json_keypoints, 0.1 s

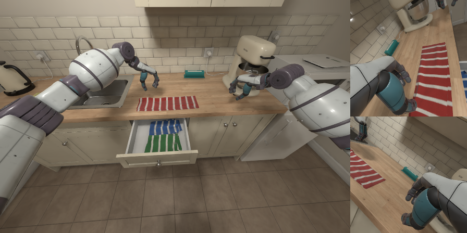R 757 -420 1045, 24 8 -97, 93 25 25, 37, tips 21 29 153, 30 87 154, 6 86 154. L 901 98 1037, -3 4 -100, -58 81 5, 51, tips 21 -22 153, 30 -94 155, 5 -94 154. Base. Head -5 45. Camera 196 -7 1448, 70 -6 -71, -9 -100 0
{"right": {"points": [727.5, -429.6, 1161.1, 730.2, -427.4, 1037.8, 783.1, -413.4, 1052.3], "thumb": [21.5, 29.5, 152.8], "index": [30.1, 86.6, 154.4], "middle": [5.6, 86.4, 154.3]}, "left": {"points": [905.0, 93.2, 1157.0, 880.5, 127.2, 1039.1, 921.6, 69.7, 1035.2], "thumb": [21.3, -22.5, 153.2], "index": [30.1, -93.6, 154.5], "middle": [5.4, -93.6, 154.4]}, "base": [0.0, 0.0, 0.000], "head": [-0.086, 0.785]}

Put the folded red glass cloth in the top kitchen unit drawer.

{"right": {"points": [728.0, -429.3, 1161.3, 730.2, -427.1, 1038.0, 783.5, -413.0, 1052.3], "thumb": [21.5, 29.6, 152.8], "index": [30.1, 86.7, 154.3], "middle": [5.6, 86.4, 154.2]}, "left": {"points": [904.5, 92.6, 1156.5, 880.3, 126.5, 1038.6, 921.3, 69.2, 1034.8], "thumb": [21.4, -22.2, 153.2], "middle": [5.4, -93.7, 154.3]}, "base": [0.1, 0.0, 0.000]}
